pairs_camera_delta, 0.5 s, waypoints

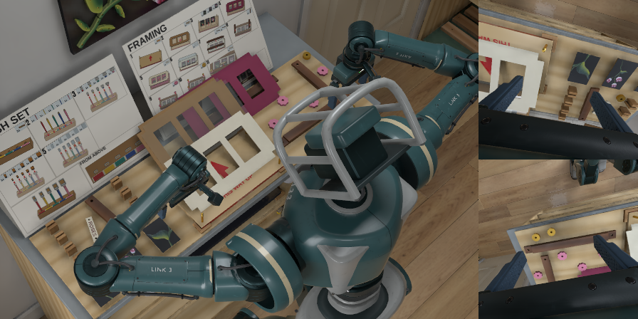R 287 -179 1825, -3 55 83, -73 56 -39, 110. L -141 97 1671, -16 43 89, -74 55 -40, 110. Base. Camera 1588, 3 -55 -83

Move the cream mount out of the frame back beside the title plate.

R: position x=+0 y=+0 z=+0 rotation rx=+0.0 ry=+0.0 rz=+0.0 | L: position x=+103 y=-112 z=+130 rotation rx=+7.9 ry=-5.5 rz=+4.4 | base forward=+0 left=+0 turn_left=+0.0
